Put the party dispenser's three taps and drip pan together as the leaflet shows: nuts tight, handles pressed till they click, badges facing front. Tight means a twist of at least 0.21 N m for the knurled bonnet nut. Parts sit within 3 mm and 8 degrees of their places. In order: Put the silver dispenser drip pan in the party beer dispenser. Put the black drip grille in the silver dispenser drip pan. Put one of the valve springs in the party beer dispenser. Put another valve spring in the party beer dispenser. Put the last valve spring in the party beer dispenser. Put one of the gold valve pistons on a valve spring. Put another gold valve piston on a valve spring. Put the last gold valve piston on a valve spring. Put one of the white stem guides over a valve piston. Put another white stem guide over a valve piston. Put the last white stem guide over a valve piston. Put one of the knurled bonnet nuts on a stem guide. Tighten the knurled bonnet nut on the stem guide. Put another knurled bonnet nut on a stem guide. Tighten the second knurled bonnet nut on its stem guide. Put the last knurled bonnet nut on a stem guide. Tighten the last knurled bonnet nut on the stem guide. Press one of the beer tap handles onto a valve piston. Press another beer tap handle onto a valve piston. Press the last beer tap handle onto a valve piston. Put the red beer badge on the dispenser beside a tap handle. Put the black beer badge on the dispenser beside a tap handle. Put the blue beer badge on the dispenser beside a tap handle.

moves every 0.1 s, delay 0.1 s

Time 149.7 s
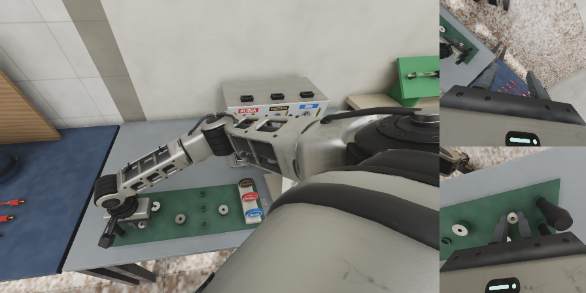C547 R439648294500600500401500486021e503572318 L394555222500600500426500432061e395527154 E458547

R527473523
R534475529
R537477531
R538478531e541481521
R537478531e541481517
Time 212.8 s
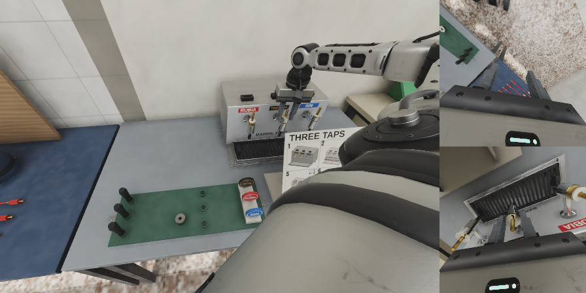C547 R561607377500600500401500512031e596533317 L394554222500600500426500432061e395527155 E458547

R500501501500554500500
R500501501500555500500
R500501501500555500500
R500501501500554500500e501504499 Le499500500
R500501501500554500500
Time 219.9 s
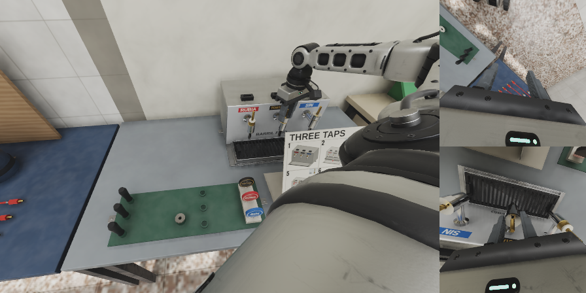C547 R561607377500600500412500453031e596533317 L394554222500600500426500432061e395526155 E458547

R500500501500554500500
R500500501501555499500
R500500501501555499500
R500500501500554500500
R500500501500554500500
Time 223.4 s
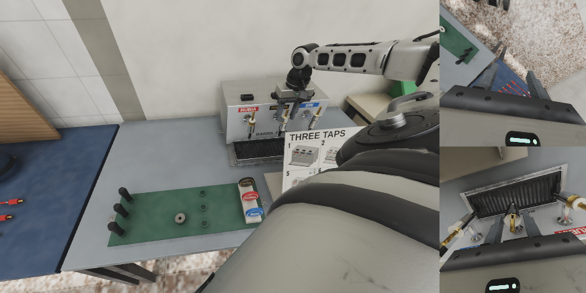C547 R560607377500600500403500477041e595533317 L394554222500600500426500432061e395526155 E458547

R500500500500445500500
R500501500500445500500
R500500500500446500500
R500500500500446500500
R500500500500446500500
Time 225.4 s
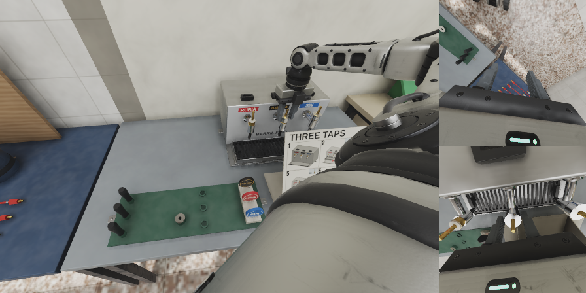C547 R560607377500600500597500523032e595533317 L394554222500600500426500432061e395526155 E458547

hold
R500500500500512500500
R500500500500534500500
R500500500500549500500
R500500500500554500500
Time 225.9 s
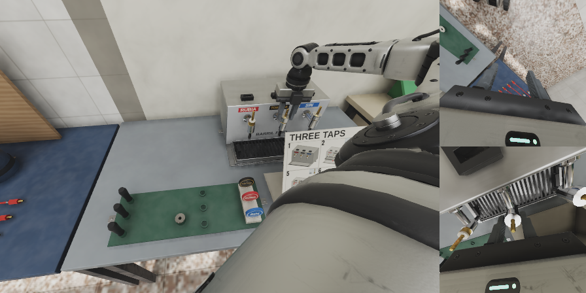C547 R561607377500600500600500490032e595533317 L394554222500600500426500432061e395526155 E458547

R500500500500554500500
R500500500501554500500
R500500500501554500500
R499500500500554500500
R499500500500555500500
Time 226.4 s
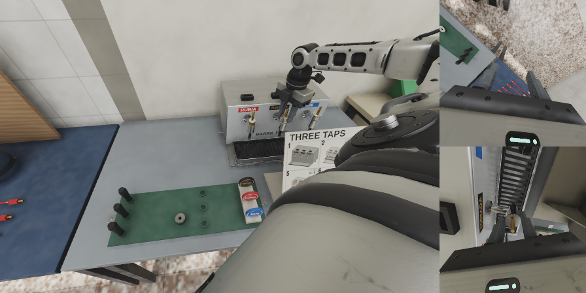C547 R561607377500600500544500410032e595532317 L394554222500600500426500432061e395526155 E458547

R499500500500555500500
R499500501500554500500
R499500501500554500500
R499500501501554500500
R499500501501554500500
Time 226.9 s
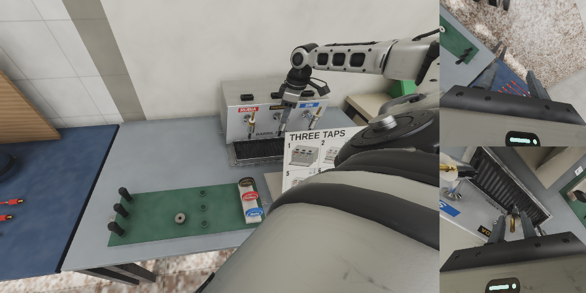C547 R561607377501600499446500416032e595532317 L394554222500600500426500432061e395526155 E458547

R500500501501554500500e501503499 Le499500500
R500500501501555500500
R500500501501555500500
R500500501500554500500
R500500501500554500500
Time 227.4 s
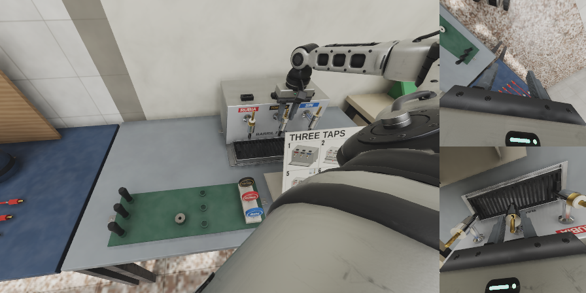C547 R561607377500600500400500501031e596533317 L394554222500600500426500432061e395526155 E458547

R500500501501554500500
R500500501501554500500
R500500501500555500500
R500500501500555500500
R500500501501554500500
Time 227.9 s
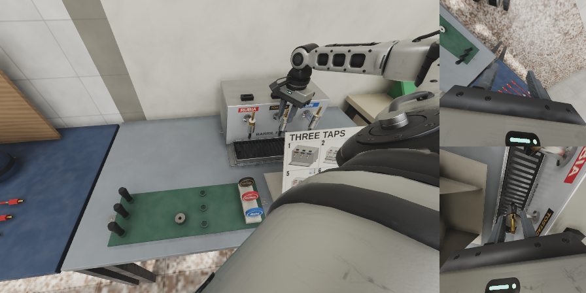C547 R560607377500600499449500586031e595533317 L394554222500600500426500432061e395526155 E458547

R500500501501546500500
R500500501500533500500
R500500501500523500500
R500500501500520500500
R500500501500519500500
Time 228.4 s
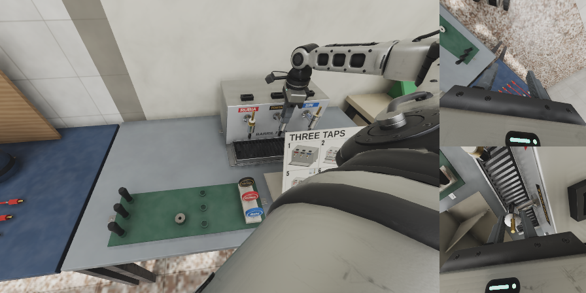C547 R561607377500600500513500599032e595533317 L394554222500600500426500432061e395526155 E458547

R500500501501518500500
R500500501501519500500
R500500501500520500500
R500500501500515500500
R500500501500508500500
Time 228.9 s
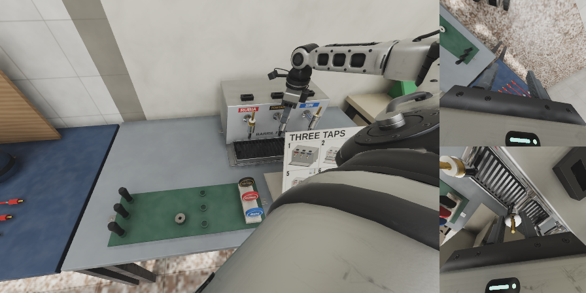C547 R560607377500600500545500589033e595533317 L394554222500600500426500432061e395526155 E458547

hold
hold
R501500500500507500500
R501500500500514500500
R500500500500517500500
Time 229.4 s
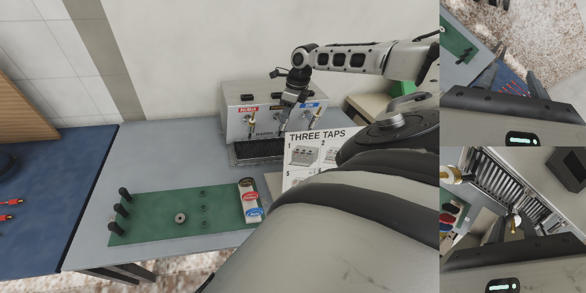C547 R561607377500600500555500583032e595533317 L394554222500600500426500432061e395526155 E458547

R500500501500516500500
R500500501500510500500
hold
hold
R501501500500501499512
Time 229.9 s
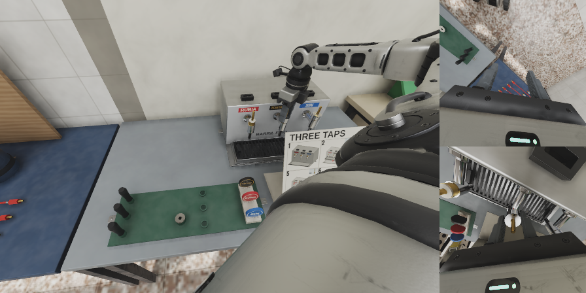C547 R560607377500600500569501572031e595533317 L394554222500600500426500432061e395526155 E458547

hold
R500500500500501500500
hold
R500500499500497500500
R500500499500478500500
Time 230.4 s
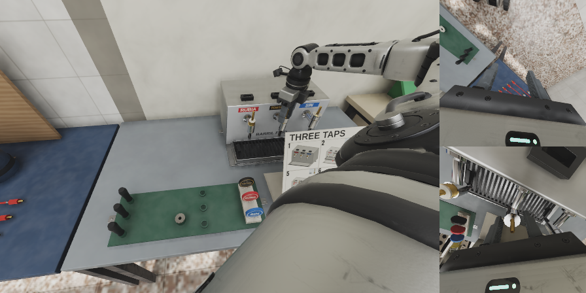C547 R561607377500600500569500572043e595533317 L394554222500600500426500432061e395526155 E458547

R500500500500457500500
R500500501500448500500
R499499500500451500500
R498488499500469500500
R496479497500488500500
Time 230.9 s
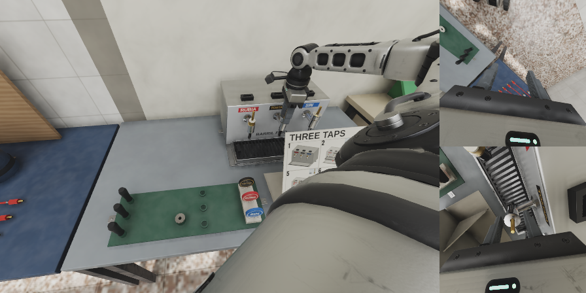C547 R560606377500600500501500600043e595533317 L394554222500600500426500432061e395526155 E458547

R484481490500492500500
R471491481500488500500
R466499477500486500500
R468505476499485500500
R470508476499484501500
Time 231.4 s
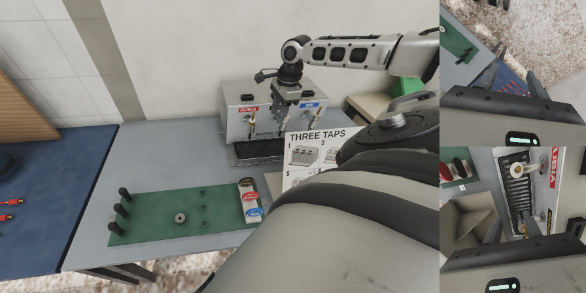C547 R548600369501600500479500598043e596531316 L394554222500600500426500432061e395526155 E458547

R470509476500483501500
R469510475500482500500
R466511473500481500500
R465511472500482500500
R465511471499482500500
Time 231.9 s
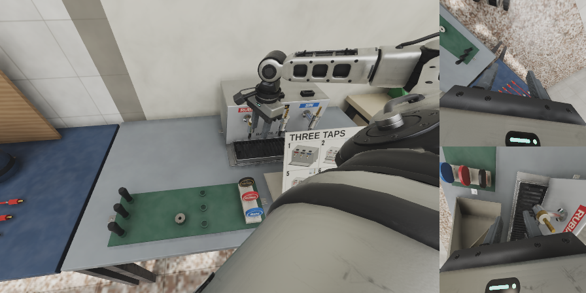C547 R531606354500600500448500585043e593536319 L394554222500600500426500432061e395526155 E458547

R465511471499482500500e485518513
R467511473500483500500e483519512
R479506484500489501500e489513507
Re496504502
R500500500
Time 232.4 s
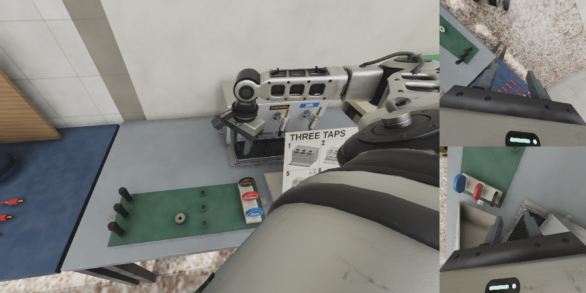C547 R517611342500600500427500568043e586545325 L394554222500600500426500432061e395526155 E458547

hold
hold
hold
Re499493502
hold
Re499493502
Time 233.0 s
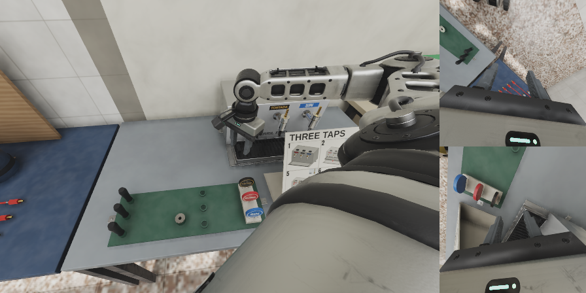C547 R517611342500600500427500568043e586544325 L394554222500600500426500432061e395526155 E458547

hold
Re499493502
hold
Re500493502
hold
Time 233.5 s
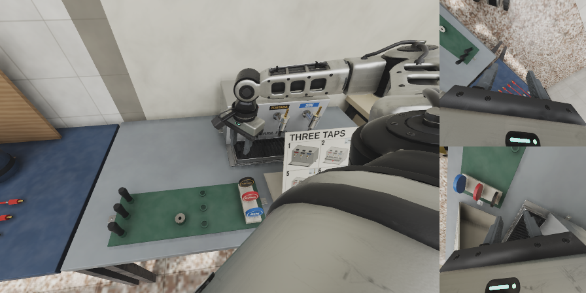C547 R517610342500600500427500568043e585541326 L394554222500600500426500432061e395526155 E458547

Re499494502
hold
Re497494502
Re498492502 Le501500500
hold
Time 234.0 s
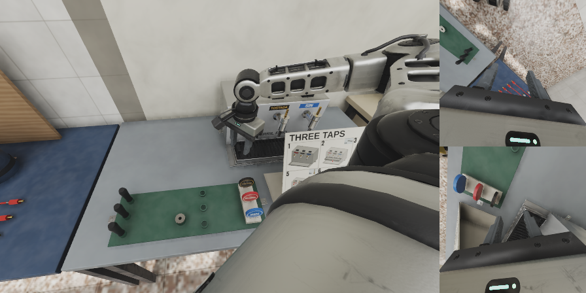C547 R517611342500600500427500568043e585538326 L394554222500600500426500432061e395527155 E458547

hold
hold
hold
R485504488500492500500
R470509475500484500500
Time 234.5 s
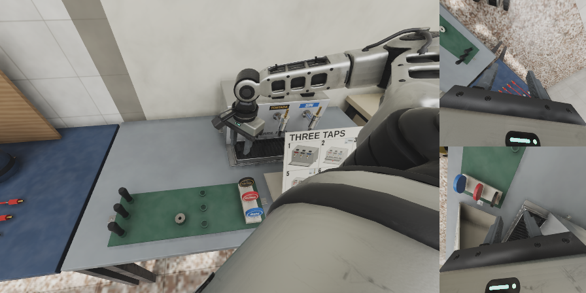C547 R516611341500600500426500568043e585536326 L394554222500600500426500432061e395526155 E458547

R464512470500482500500
R464512471500482500500e462500520
R465511471500481500500e458501518
R464510471500481500500
R465511470500482500500
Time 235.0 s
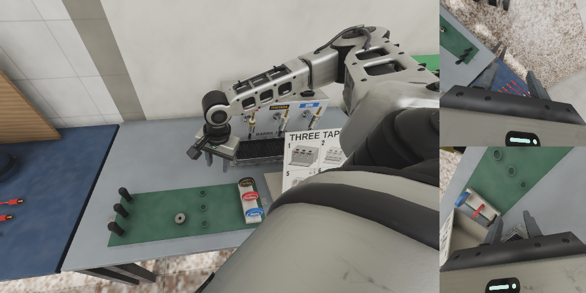C547 R497617325500600500407500538043e566537336 L394554222500600500426500432061e395526155 E458547

R465511471500482501500
R465512472500482501500
R465512472500482500503e452508503
R466512472500481500500e451508499
R469514474500482500500e456509496
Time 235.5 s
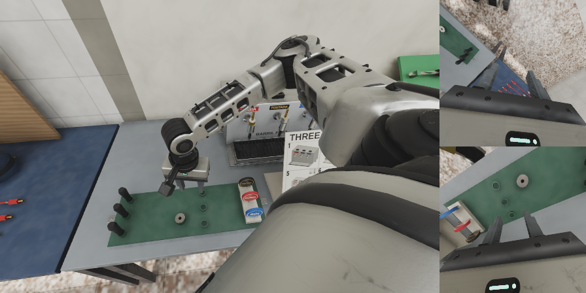C547 R478623309501600500400500504046e541542340 L394554222500600500426500432061e395526155 E458547

R476522479500487501500e466514494
R482529485500492501500e475518493
R490529492e485518494
R497524498500499500500e494514496
R501515500e499508498
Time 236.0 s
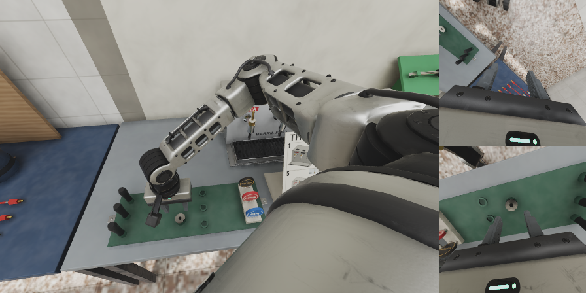C547 R468636300500600500401500487046e523550336 L394554222500600500426500432061e395526155 E458547

hold
hold
hold
R500507497
R500514495
R501519495
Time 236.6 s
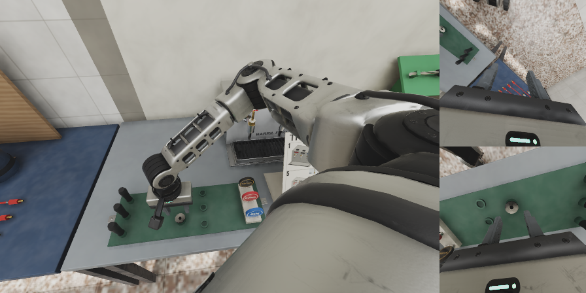C547 R469640300500600500401500486046e522553335 L394554222500600500426500432061e395526155 E458547

R501520496
R501519498
R500516499
R500509500
R500503500
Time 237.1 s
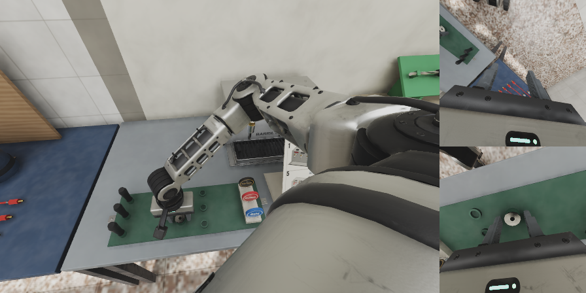C547 R469650298500600500401500486046e521559333 L394554222500600500426500432061e395526155 E458547

hold
R500500500500500500460
R500500500500500500460
R500500500500500500467
hold
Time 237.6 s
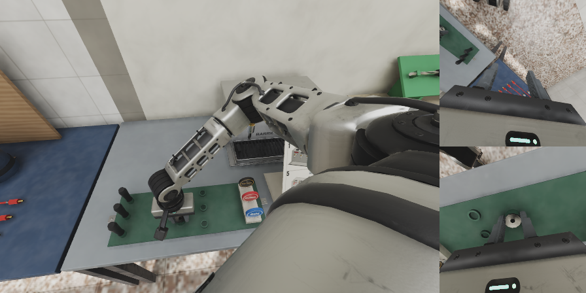C547 R469651298500600500401500486031e521559333 L394554222500600500426500432061e395526155 E458547

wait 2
R501488501e501490504
R503475503500499500500
R511468514500496500500
R520466524499493500500
R526466531499491500500
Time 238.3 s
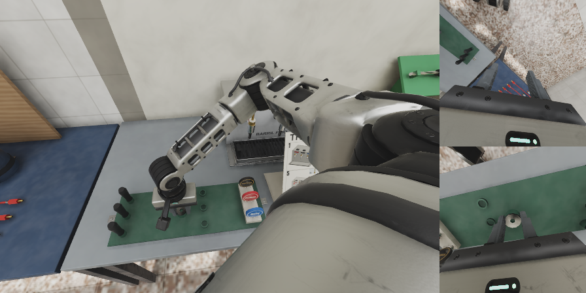C547 R472640303500600500402500482031e524553336 L394554222500600500426500432061e395526155 E458547

R529468533500490500500e543471508
R529469534500490499500e541471504
R528469534500490499500e544476500
R529469534500490499500
R529469534500490500500
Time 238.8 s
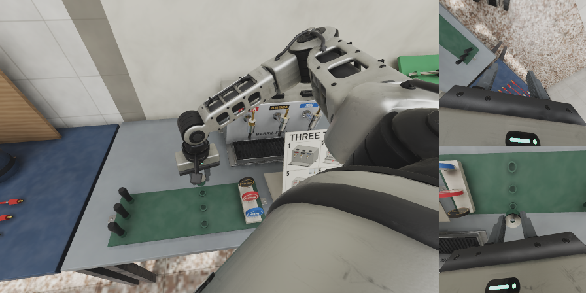C547 R487623321500600499407499464031e548539340 L394554222500600500426500432061e395526155 E458547

R528469534500490500500
R529470534500490499500
R530471535501490499500
R530473537501490499500
R531475537500490499500
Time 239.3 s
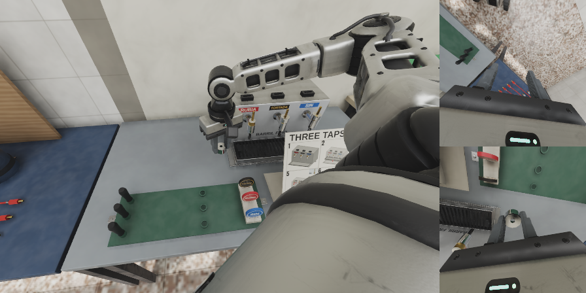C547 R503606340500600500415500448031e571533334 L394554222500600500426500432061e395526154 E458547

R532477538500490500500
R532479539500490500500
R532481539500490500500
R532483538500490499500
R531484536501491499500
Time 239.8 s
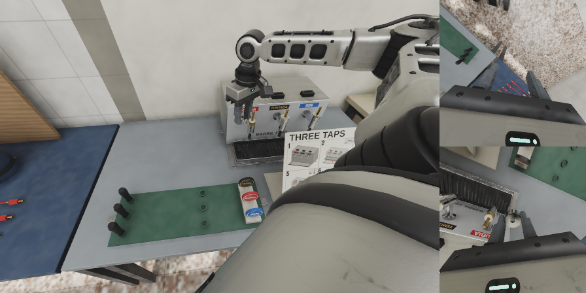C547 R520594361499600499426499433031e583533328 L394554222500600500426500432061e395526154 E458547

R525487529501493500500
R517491521501495500500
R508495511500497499500
hold
R500500500
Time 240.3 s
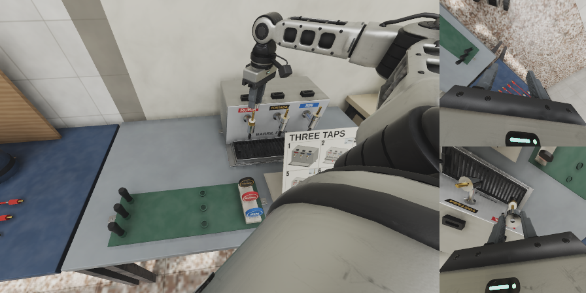C547 R529589373500600499433500426031e585533326 L394554222500600500426500432061e395526154 E458547

hold
hold
hold
R500510500
R500519500
R500522500e499499500 Le500501500
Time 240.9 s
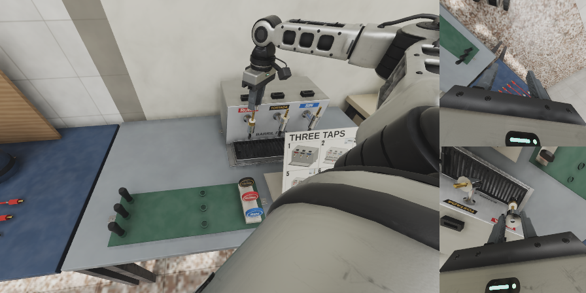C547 R530592373500600499433500426031e584533327 L394554222500600500426500432061e395526155 E458547

R499520500
R499518500501500501500
R500518500
R501515500
R500511500500497500500
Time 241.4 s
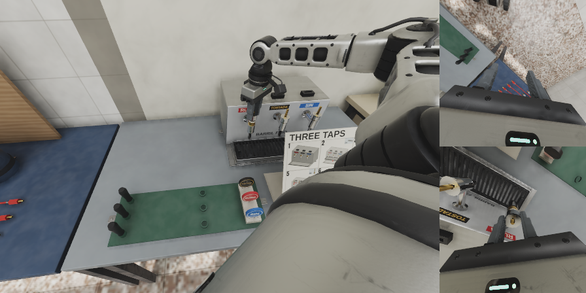C547 R529603373500600500433500426031e584533327 L394554222500600500426500432061e395526155 E458547

R500506500500480500500
R500502501500469500500
R500501500500494500500
R499502499500528500500
R499501499500544500500
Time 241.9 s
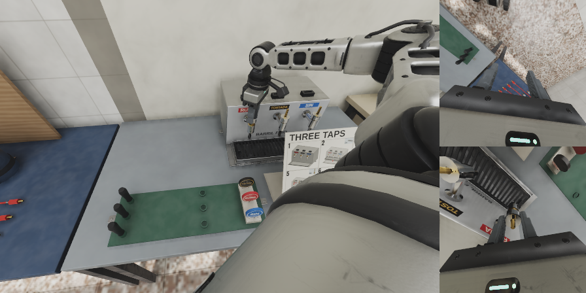C547 R529605373500600500445500416031e583534327 L394554222500600500426500432061e395526155 E458547

R500502499500541500500
R500502499500508500500
R501500500500472500500
R501499500500455500500e500497500 Le500501500
R501500500500459500500
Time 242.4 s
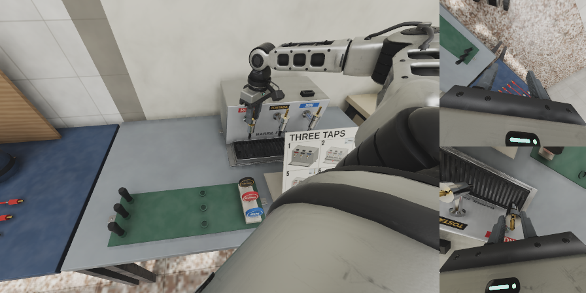C547 R530606373500600500435500424031e583535327 L394554222500600500426500432061e395526155 E458547

R500499501500493500500
R501500501500528500500
R500500501500545500500
R499500501500541500500
R499500501500508500500
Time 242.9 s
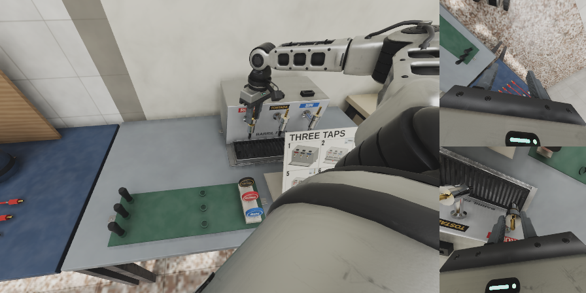C547 R530606373500600500420500440031e583534327 L394554222500600500426500432061e395527155 E458547

R499500500500475500500
R500500500500475500500
hold
R501501500
hold
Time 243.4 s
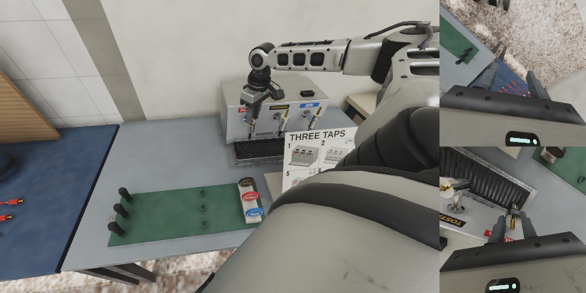C547 R529606373500600500433500426031e583535327 L394554222500600500426500432061e395527155 E458547

hold
hold
R500502500
R500504500500503500500
R500503500500522500500
R500502500500543500500e499497501 Le500501500
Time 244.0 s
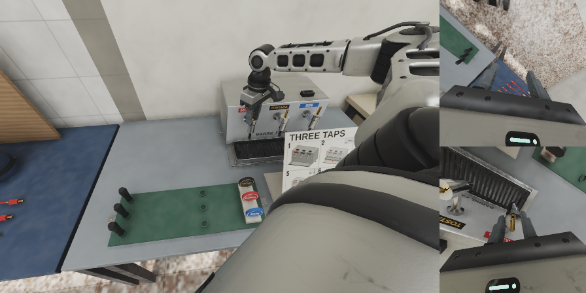C547 R530607373500600500429500430031e583535328 L394554222500600500426500432061e395527155 E458547

R500502500500552500500
R500502500500554500500
R500502500500555500500
R500502500500555500500
R500502500500555500500
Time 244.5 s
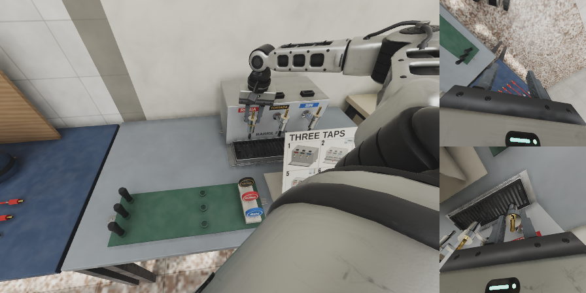C547 R530607373500600500402500519031e583534328 L394554222500600500426500432061e395527155 E458547

R500502500500555500500
R500502500500554500500e499497501 Le500501500
R500502500500554500500
R500502500500555500500
R500502500500555500500
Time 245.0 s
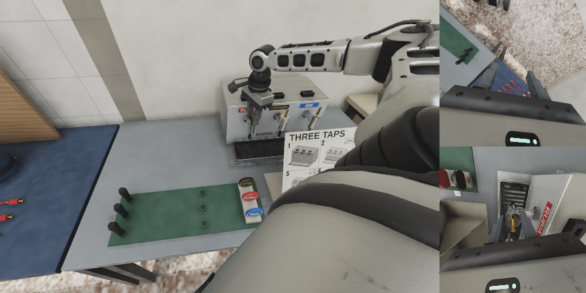C547 R530607373500600500464500593031e583534328 L394554222500600500426500432061e395527155 E458547

R499502500500554500500
R499502501500550500500
R499502501500532500500
R500502501500512500500
hold
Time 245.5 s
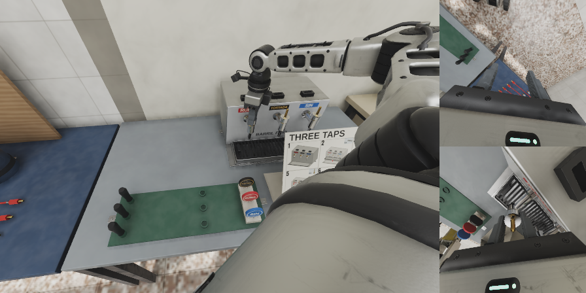C547 R530607373500600500541500591031e583535328 L394554222500600500426500432061e395527155 E458547

hold
R499502501500500500510
hold
hold
R500501500
R500500499500488500500
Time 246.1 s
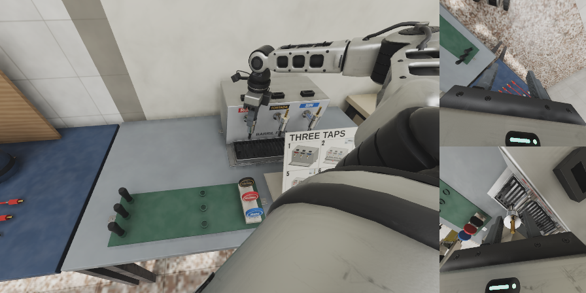C547 R529607373500600500542500591041e583535327 L394554222500600500426500432061e395527155 E458547

R500500500500466500500
R500500500500451500500e499497500 Le500501500
R501500500500447500500
R500499500500446500500
R500500499500446500500
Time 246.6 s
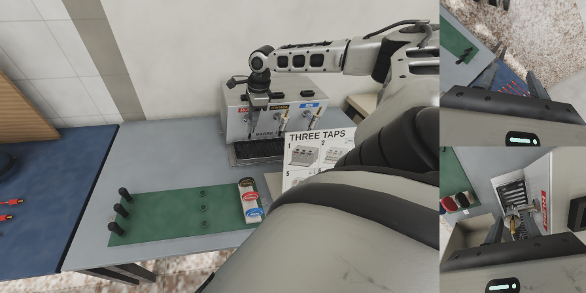C547 R529607373500600500480500598041e583534328 L394554222500600500426500432061e395527155 E458547

R500500500500446500500
R500500500500446500500
R500500500500445500500
R500500500500445500500e499497501 Le500501500
R500500500500446500500
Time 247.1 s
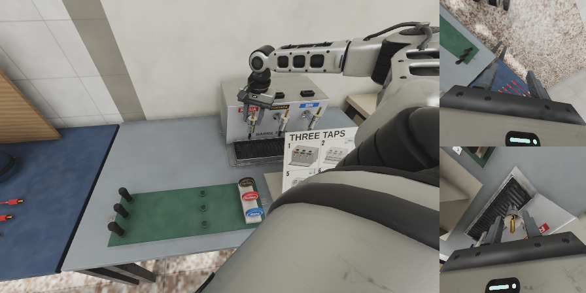C547 R529607373499600500406499534041e583535327 L394554222500600500426500432061e395527155 E458547

R500499501500446500500
R501500500500446499500
R500500500500446500500
R500500500500446500500
R500500500500446500500
